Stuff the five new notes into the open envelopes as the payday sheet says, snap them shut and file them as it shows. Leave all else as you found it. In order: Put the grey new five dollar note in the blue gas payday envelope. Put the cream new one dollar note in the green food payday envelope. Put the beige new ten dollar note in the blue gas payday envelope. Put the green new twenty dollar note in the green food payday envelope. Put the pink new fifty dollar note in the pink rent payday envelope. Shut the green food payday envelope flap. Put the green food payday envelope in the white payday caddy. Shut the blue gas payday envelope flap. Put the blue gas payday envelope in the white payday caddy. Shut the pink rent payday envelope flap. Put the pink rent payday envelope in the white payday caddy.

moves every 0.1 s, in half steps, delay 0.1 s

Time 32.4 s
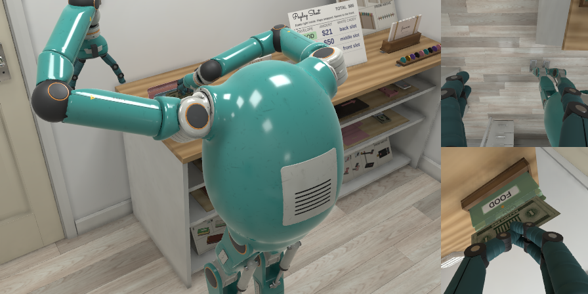C537 R471726640458567561409465477000t500499643i512502645m488503646e557677645 L417668543499600500586501550126t500575645i512426647m488426647e412640476

R495520506500502500500e497510497
R500516500
R503516501497498503500
R502512506493496504500
R502510508489494506500
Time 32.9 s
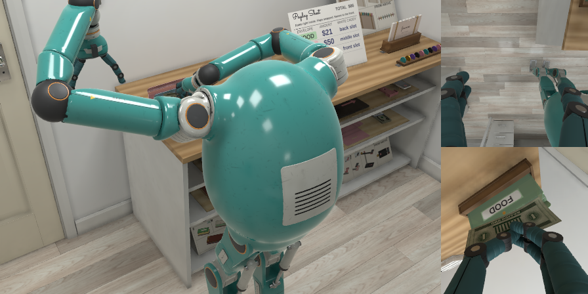C537 R470731641458567561410464477000t500500643i512502645m488503646e557680645 L417668543499600500586501550126t500575645i512426647m488426647e412639476

R502510508485494505500
R502510508485496505500
R502510508485496507500
hold
hold
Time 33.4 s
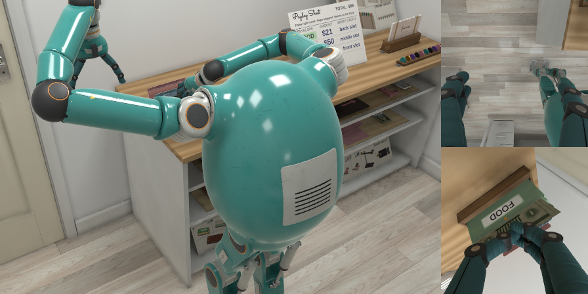C537 R470734643452572550413456478000t500500643i512502645m488503646e565681646 L417668543499600500586501550126t500575645i512426647m488426647e412639476

hold
hold
hold
hold
hold
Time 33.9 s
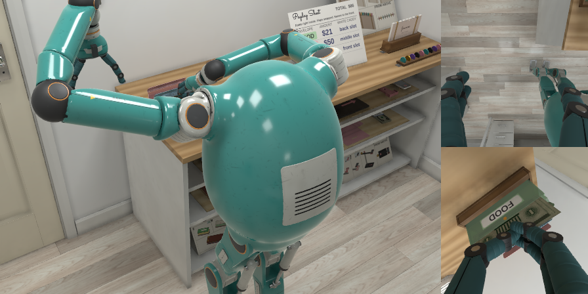C537 R470734643451572549413456478000t500500643i512502645m488503646e566681647 L417668543499600500586501550126t500575645i512426647m488426647e412639476

R501498497t500515491i500486493m500485492
R503496497t500507496i500493496m500492495
R503496497t500492501i500506500m500505499
Rt500485503i500512502m500511501
Rt500483504m500512501
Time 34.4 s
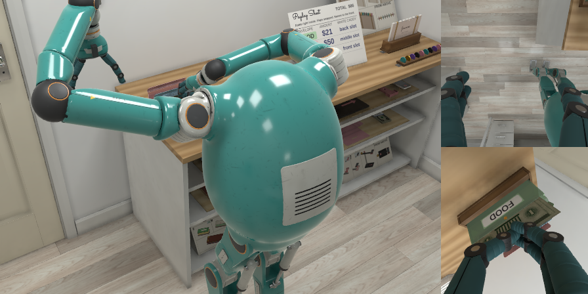C537 R471733643451572549413456478000t500499642i512504645m488503646e566681647 L417668543499600500586501550126t500575645i512426647m488426647e412639476

Rt500484503m500511501
Rt500495501m500504500
R500496500t500501500
R505466503t500503500i500501500m500499500
R517438507497500499500
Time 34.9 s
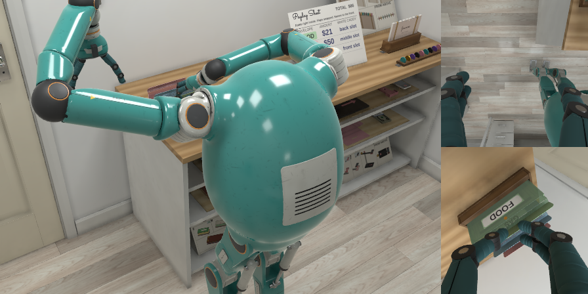C537 R471733642451572549413456478014t500483646i512514647m488515647e566681647 L417668543499600500586501550126t500575645i512426647m488426647e412639476

R550448518495500497500
R585474530492500496500e591464515
R604492537490500495500e612468509
R604496538490500495500e615470499
R604498537490502495500e616470489
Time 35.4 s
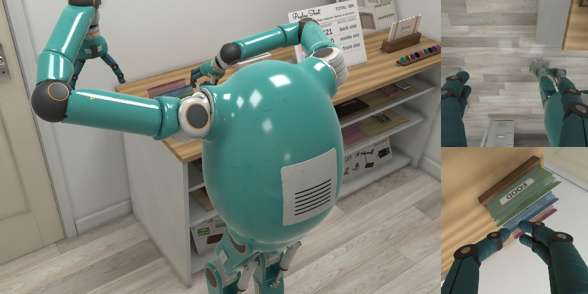C537 R487723648453576545412457480012t500485646i512514647m488514647e584671650 L417668543499600500586501550126t500575645i512426647m488426647e412639476

R604502537490502495500e613468479
R604498537490500495500
R606502536490500495500
R604500538490500495500
R602498537490500495500
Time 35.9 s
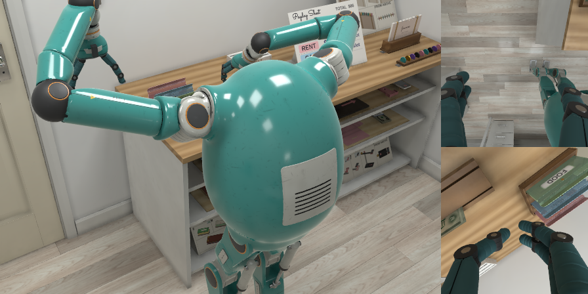C537 R516723658457581539410459485012t500485646i512514647m488514647e615662643 L417668543499600500586501550126t500575645i512426647m488426647e412639476

R604498538490500495500
R604500538490500495500
R604500538490500495500
R606500538490500495500
R604500538490502495500
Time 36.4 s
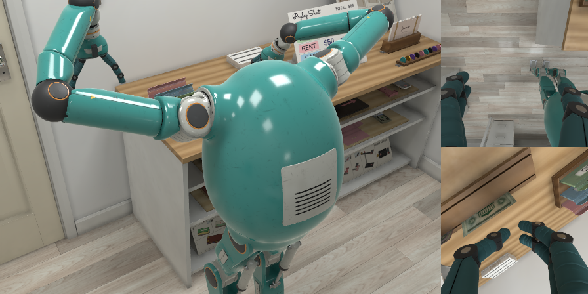C537 R545723668460587531408462488012t500485646i512514647m488514647e636652628 L417668543499600500586501550126t500575645i512426647m488426647e412639476

R604500538490502495500
R604500538489500493500
R604500538489500493500
R604500538490500495500
R606500536490500495500
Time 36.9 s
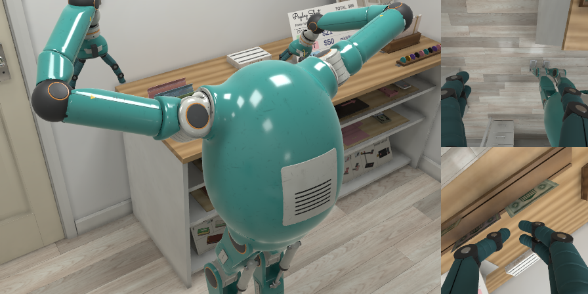C537 R573723679465591522406466493012t500485646i512514647m488514647e645645617 L417668543499600500586501550126t500575645i512426647m488426647e412639476

R606500536490500495500
R604502538490500495500
R600506538492500494500
R594514533492500494500
R569534525494500495500
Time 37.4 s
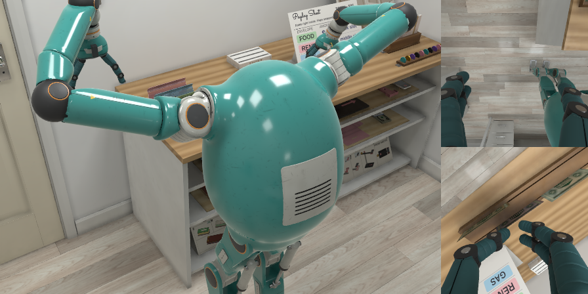C537 R602723689468594514405469496012t500485646i512514647m488514647e646645615 L417668543499600500586501550126t500575645i512426647m488426647e412639476

R540554515497500497500
R516560505
R504554501
R500534500
R500512500500500500500
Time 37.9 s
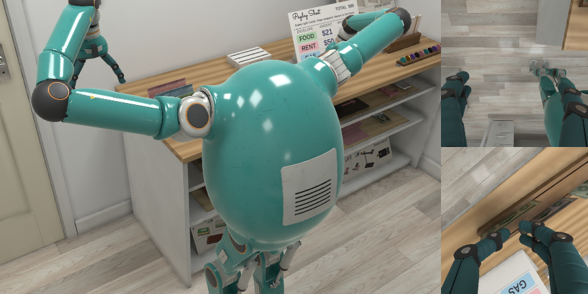C537 R612736692470595511405471497012t500485646i512514647m488514647e645650619 L417668543499600500586501550126t500575645i512426647m488426647e412639476

hold
hold
R497514499
R495528497
R495534497
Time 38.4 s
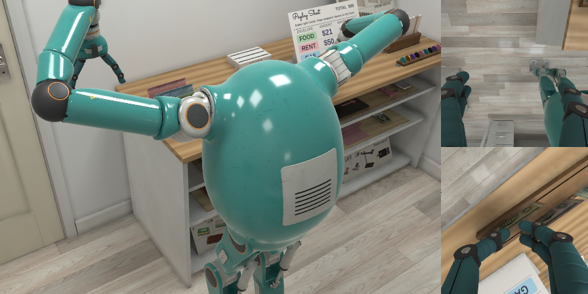C537 R612740692470595511405470497012t500485646i512514647m488514647e644651620 L417668543499600500586501550126t500575645i512426647m488426647e413639476

R496530501502500499500
R497526503
R499524503
R501516502
hold
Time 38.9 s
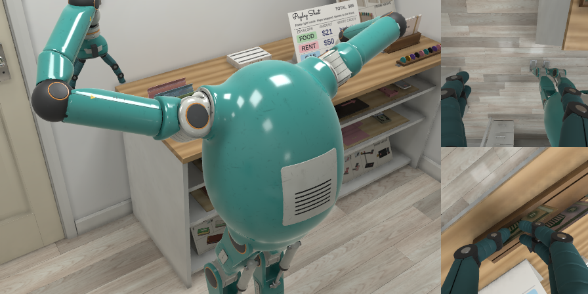C537 R611747692471595511404471497012t500485646i512514647m488514647e643655622 L417668543499600500586501550126t500575645i512426647m488426647e412639476

hold
Rt500505500i500495500m500496500
Ri500494500m500495500
Rt500505500m500495500
Rt500505500i500494500m500495500
Rt500505500i500494500m500495500
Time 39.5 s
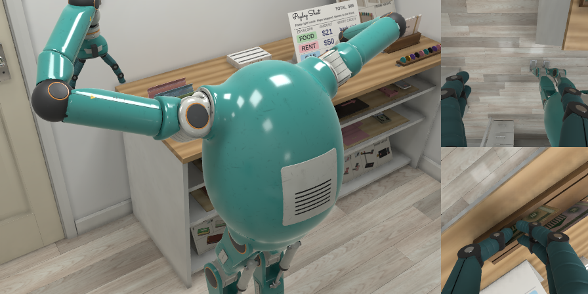C537 R611747693471595511404471497003t500489646i512510647m488511647e643655622 L417668543499600500586501550126t500575645i512426647m488426647e412639476

Rm500495500
Rt500503498i500496498m500497499
Rt500511495i500491496m500492497
Rt500519490i500485492m500485493
Rt500523487i500483491m500482491
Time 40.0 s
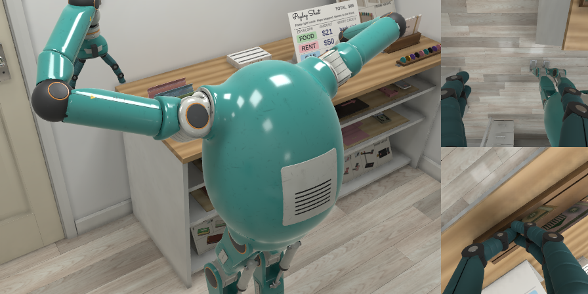C537 R611747693471595511404471497000t500495645i512503646m488506646e643655622 L417668543499600500586501550126t500575645i512426647m488426647e412639476

R500476500
R500444500t500519488
R498414501
R497400499
R484398495501500502500
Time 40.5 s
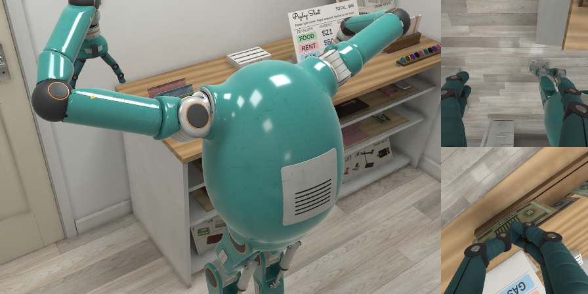C537 R611734693471595511404471497000t500499643i512501645m488503645e645651619 L417668543499600500586501550126t500575645i512426647m488426647e412639476

R464404492
R439428486503498501500t500517490
R416452478503498503500
R402472474503498503500
R397488472505498503500
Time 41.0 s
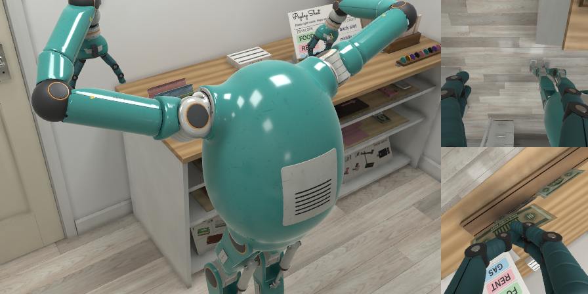C537 R596714688469594513405469495000t500500643i512501645m488503646e646644614 L417668543499600499586501550126t500575645i512426647m488426647e412639476

R397498472506498505500
R397502472504498505500
R397502472504498505500
R395500472506498505500
R399500471505500503500e471516541
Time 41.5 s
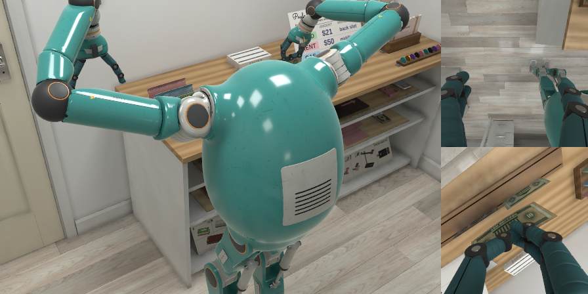C537 R567713681466592517406467492000t500500643i512501645m488503646e643647620 L417668543499600499586501550126t500575645i512426647m488426647e412639476

R399502471505500503500e461514544
R397500472506498505500
R397504472504498505500
R399498473506498505500
R399502471505498503500
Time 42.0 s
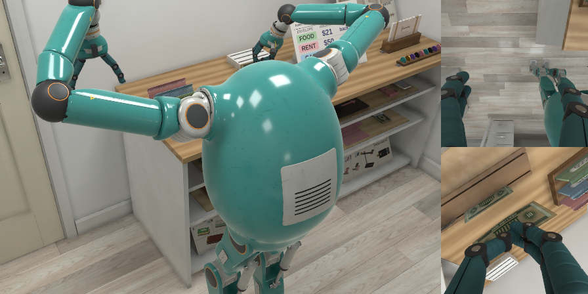C537 R539714673463590521407464490000t500500643i512501645m488503646e632652632 L417668543499600500586501550126t500575645i512426647m488426647e412640476

R397502472505498503500
R397500472506498505500
R399500471506498505500e417518537
R397500472506498505500e412514532
R399502473506500505500e408516529
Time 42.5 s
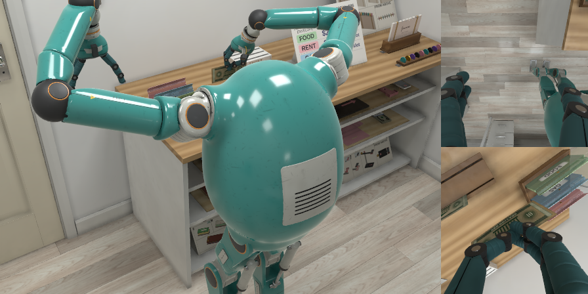C537 R511714665460588525408462486000t500500643i512501645m488503646e612659644 L417668543499600500586501550126t500575645i512426647m488426647e412639476

R399506471505500503500e405520524
R397502474505498503500e402516516
R395496472506498505500e400510508
R399504471505498503500e403512503
R401502472506498505500e405510496
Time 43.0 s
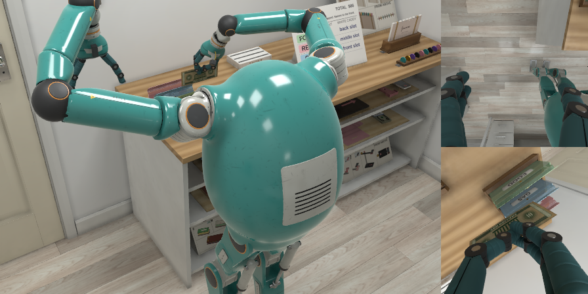C537 R483714657457586528410460484000t500500643i512501645m488503646e585663650 L417668543499600499586501550126t500575645i512426647m488426647e413639476

R412500475
R431500482503500503500
R459498490
R486500494
R500500500
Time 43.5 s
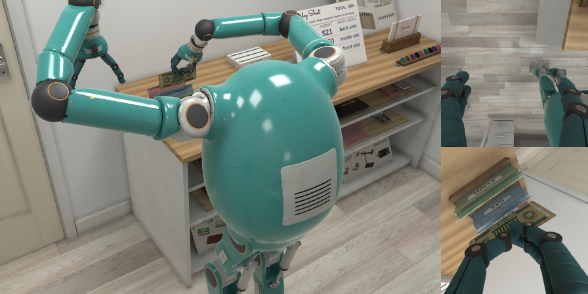C537 R464714652456584530410459482000t500500643i512501645m488503646e565665648 L417668543499600500586501550126t500575645i512426647m488426647e412639476

hold
hold
hold
hold
R500500500
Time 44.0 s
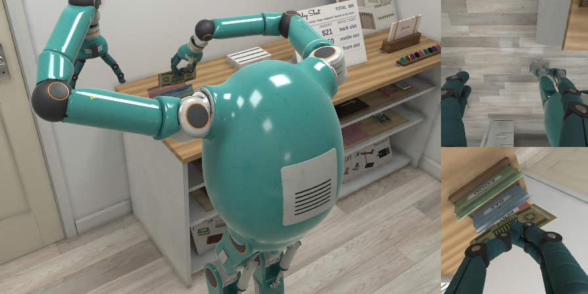C537 R465714652455584530411459482000t500500643i512501645m488503646e565665648 L417668543499600500586501550126t500575645i512426647m488426647e412639476

Ri500484492
hold
hold
hold
hold
